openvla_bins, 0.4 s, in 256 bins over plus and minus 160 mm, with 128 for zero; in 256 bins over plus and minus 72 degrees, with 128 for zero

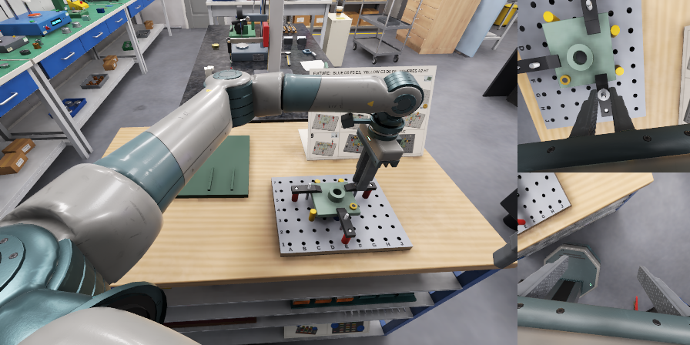R 428 154 332, 0 71 71, 86 36 -36, 128. L 280 27 653, 1 70 71, -5 -71 70, 22. Base. Head 31 45. Camera 569, 0 -71 -71

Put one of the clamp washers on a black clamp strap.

128 128 128 128 128 128 255 129 128 128 128 128 128 73 128 128 128 128 128
